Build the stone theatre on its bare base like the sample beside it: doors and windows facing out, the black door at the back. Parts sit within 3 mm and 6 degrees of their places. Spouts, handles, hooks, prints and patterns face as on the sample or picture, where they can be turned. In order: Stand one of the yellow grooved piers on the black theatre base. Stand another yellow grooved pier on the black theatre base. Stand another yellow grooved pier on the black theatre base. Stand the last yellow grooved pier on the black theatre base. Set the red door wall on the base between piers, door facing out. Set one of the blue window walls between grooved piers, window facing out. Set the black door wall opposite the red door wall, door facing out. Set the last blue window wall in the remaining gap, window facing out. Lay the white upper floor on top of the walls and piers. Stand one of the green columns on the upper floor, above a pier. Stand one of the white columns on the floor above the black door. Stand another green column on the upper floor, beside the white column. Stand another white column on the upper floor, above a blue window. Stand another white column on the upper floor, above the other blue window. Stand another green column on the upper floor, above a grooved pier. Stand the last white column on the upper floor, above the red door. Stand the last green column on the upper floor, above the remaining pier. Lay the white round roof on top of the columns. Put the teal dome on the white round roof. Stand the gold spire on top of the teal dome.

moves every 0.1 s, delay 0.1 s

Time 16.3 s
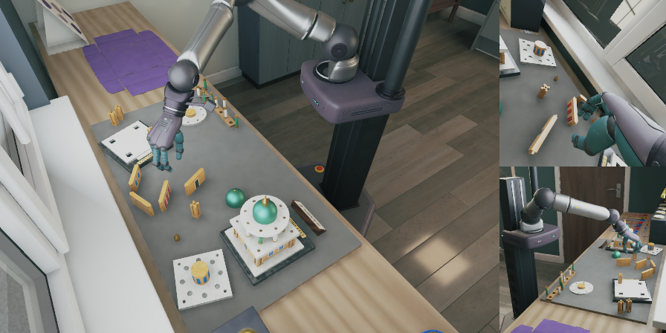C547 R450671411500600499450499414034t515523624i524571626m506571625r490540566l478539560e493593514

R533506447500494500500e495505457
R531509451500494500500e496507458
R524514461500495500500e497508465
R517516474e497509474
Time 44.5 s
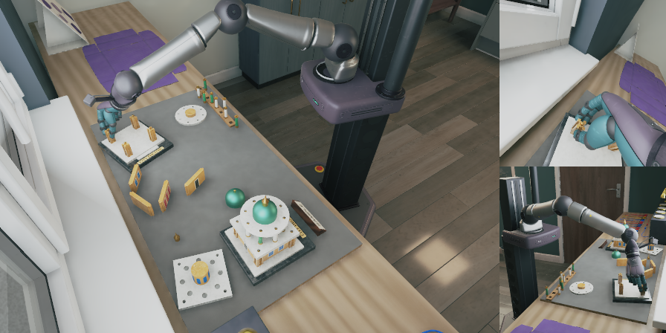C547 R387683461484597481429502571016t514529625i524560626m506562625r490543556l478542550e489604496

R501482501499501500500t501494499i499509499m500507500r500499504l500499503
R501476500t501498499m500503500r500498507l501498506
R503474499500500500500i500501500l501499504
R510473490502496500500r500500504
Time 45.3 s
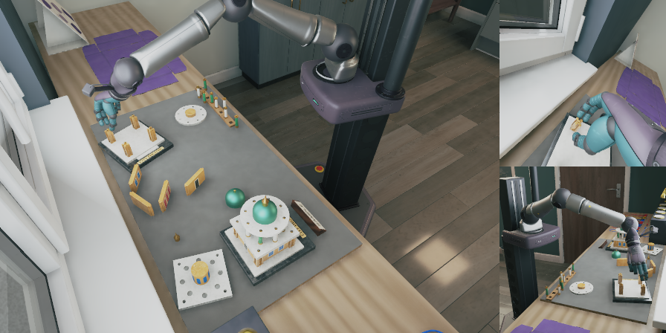C547 R395669451486598484422499563028t515525624i524568625m506568625r490540565l478540558e493592495

R543498453506483498500e510482488
R543499452506483498500e511484486
R543499453506483498500l501499501e509487485
R543499453506483498500e509490484
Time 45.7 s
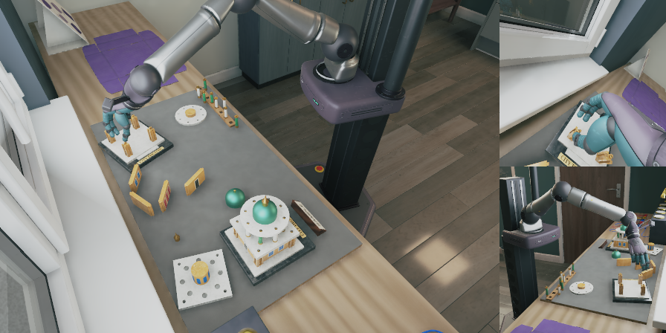C547 R408669438490599488413497549028t515525624i524568625m506568625r490541566l478540559e497586491

R543499453506483498500e508492483
R543500453505483497500
R543500453505483497500
R543503454505483497500
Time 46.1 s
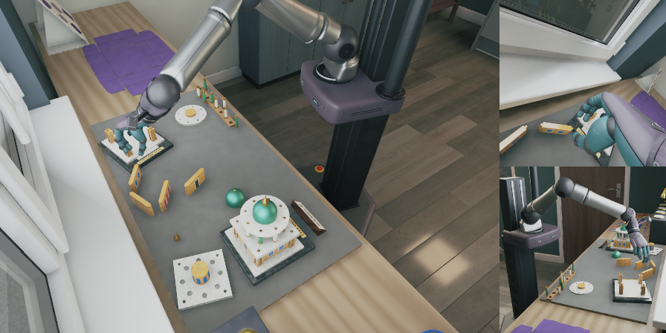C547 R422669422494600493405497530028t515525624i524568625m506568625r490541566l479539560e500583485

R542508455505483497500
R538518459504485497500e500509480
R532526465503487497500
R522531477502491498500
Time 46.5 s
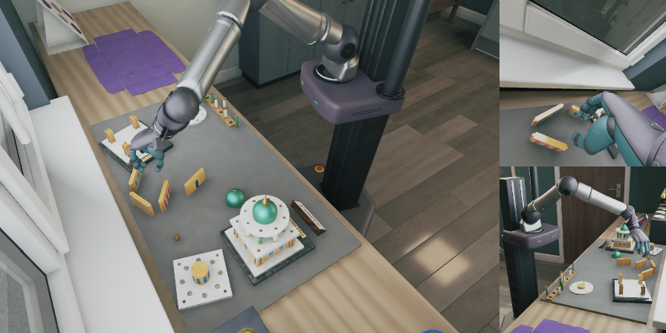C547 R436673407498600498401499512028t515525624i524568625m506568625r490541566l479539560e501584478

R513529487
R506520496
R503510500500499500500
hold
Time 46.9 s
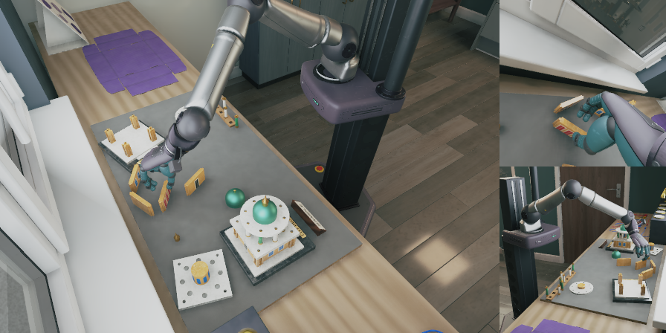C547 R440682402500600499400500506028t515525624i524568625m506568625r490541566l479539560e500588475

hold
R500499501
hold
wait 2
R500507501t500504500i500496500m500496500
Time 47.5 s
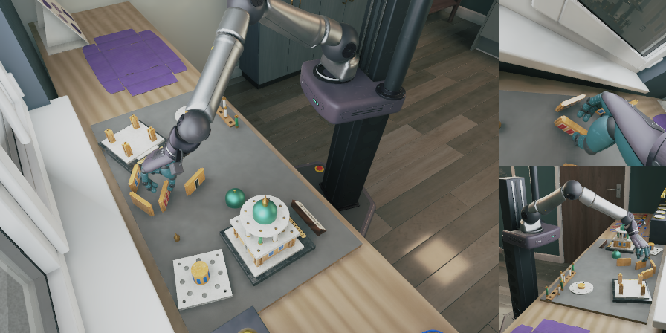C547 R440682402500600500400500505028t515525624i524568625m506568625r490541566l479539560e500588475

R500515501
R500519501i500496500m500496500
R501516501t500503500i500496500m501496500
R501510501t500503500i500496500m501496500
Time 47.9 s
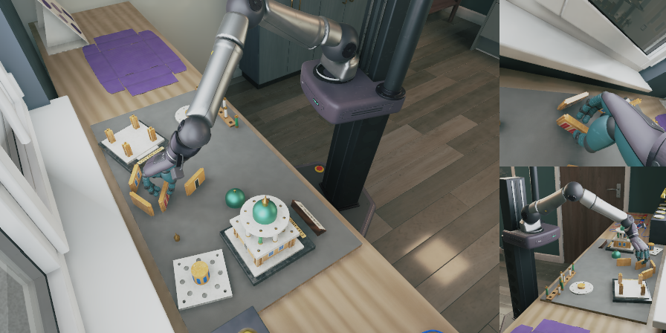C547 R440688402500600500400500505019t515529624i524563625m506563625r490541566l479539560e499591473

Rt500503500i500496500m500495500
Rt500503500i500496500m500495500
Rt500503500i500496500m500495500
Rt499503500i500495500m500495500
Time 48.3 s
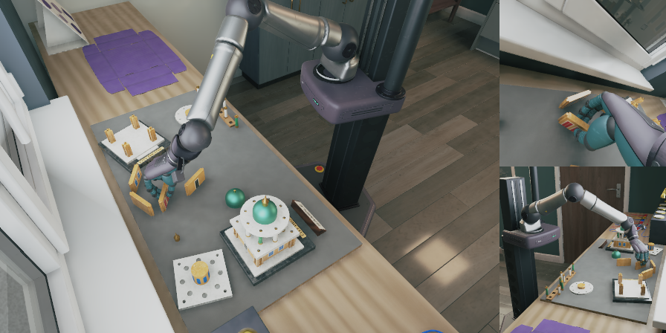C547 R440689402500600500400500505010t516532624i524558625m507557626r490541566l479539560e499591473

Rt499499500i500495500m499500500
Rt500502499i500499499m500499499
Rt501509498i499498499m500496498r500500499l500500499
Rt501515496i499496498m500493497r500500497l500500497
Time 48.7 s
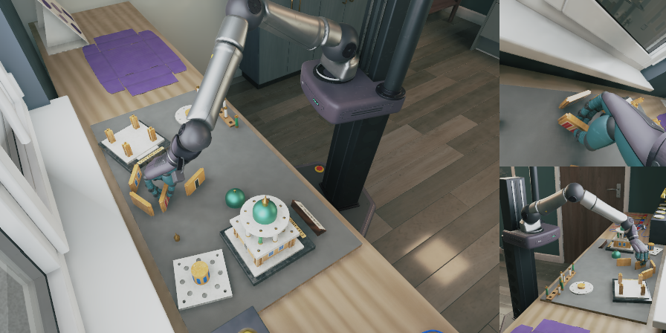C547 R440689402500600500400500505009t515532624i524557625m507556625r490541565l479539560e499591473

Rt501515496i499494498
Ri499493498m499492497r500500497l501500497
Rr500500497
R501494501l501501498
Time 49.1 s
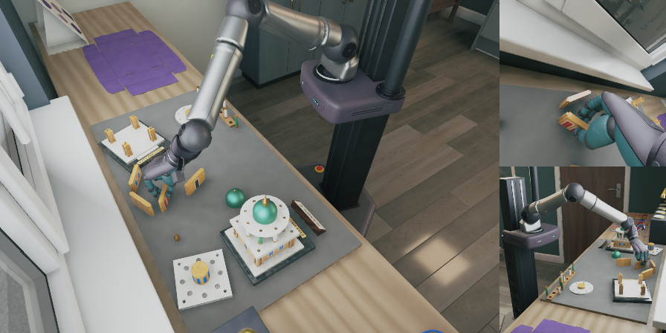C547 R440689402500600500400500505007t515534624i524556626m506556625r491540562l479539556e499591473

R501485501r499500497l500500498e500496505
R497473508500502500500
R490464519500507500500t501514495r500501497l500500498
R483462534500512500500
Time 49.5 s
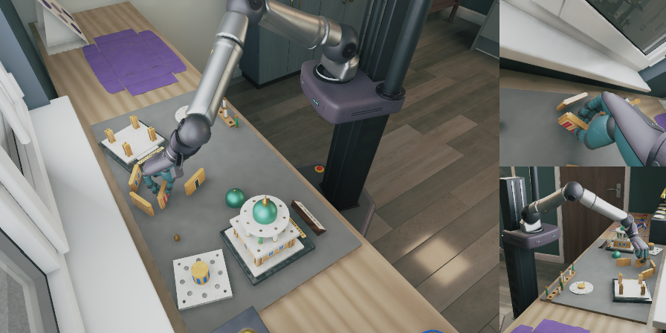C547 R439682404500600500400500508007t515534624i524556626m506556626r490540559l479539554e500588476

R476466546500516500500
R472472555500519500500r499501498l500501499e500488524
R469476559500521500500e498492524
R469478560500522500500e498495523
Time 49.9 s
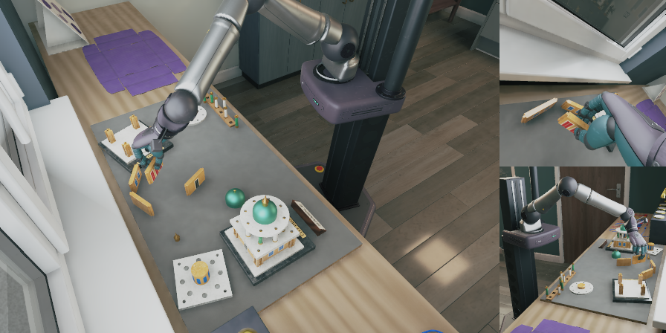C547 R430672420500600500404500528007t515534624i524556626m506556626r490542556l479541552e500583484

R469478561500522500500i498493497r500502499l500501499e498496520
R469479561500522500500e497499518
R469480561501522501500e496501516
R471487556501520501500
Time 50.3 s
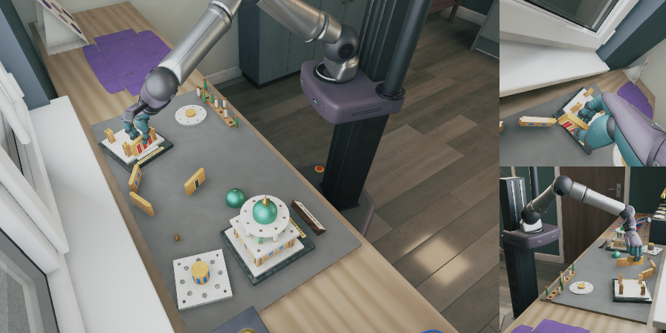C547 R419665440499600500414500551007t515534624i523556625m506556626r490543556l478542551e500581490

R476499548501517501500
R483508534500512500500
R491512519
R497510507
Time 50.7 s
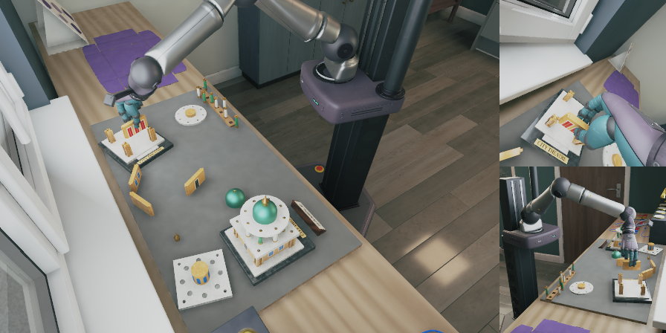C547 R412667453499600500424499565007t515534624i523556625m506556626r490543556l478542551e498584493

R500505502
hold
hold
hold
hold
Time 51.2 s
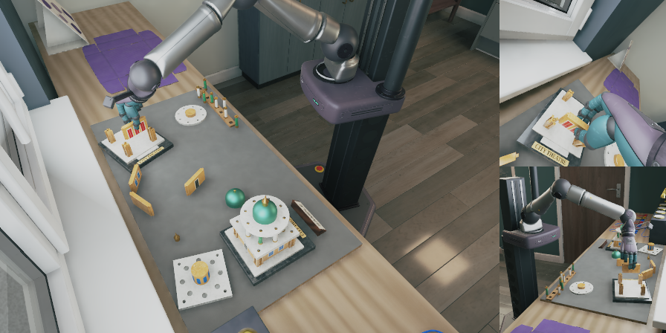C547 R412668453499600500424499565007t515534624i523556625m506556626r490543556l478542551e497585493

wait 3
R501500501
R501503500501500500500
R502505500502499500500
R502506500503499500500
R501506500
R501506501
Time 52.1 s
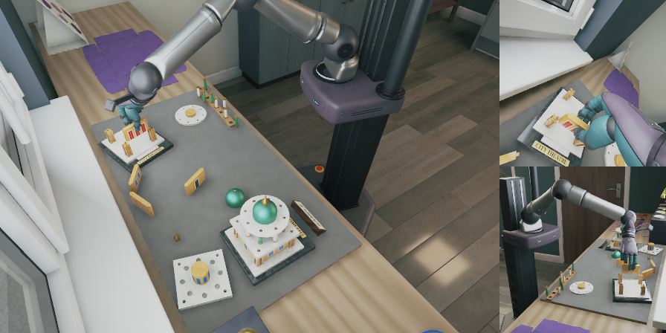C547 R412670453499600503423498564007t515534624i523556625m506556626r490543556l478542551e497586491

R500506501
R501506501
R501506501
R501506501
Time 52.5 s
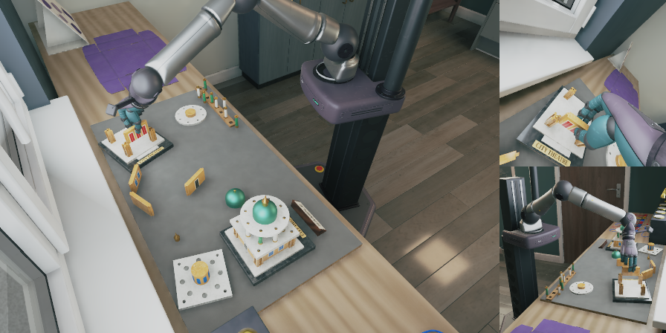C547 R412673453499600503423497564007t515534624i523556625m506556626r490543556l478542551e496587491

R501506501
R501506501
R501506501
R501506501
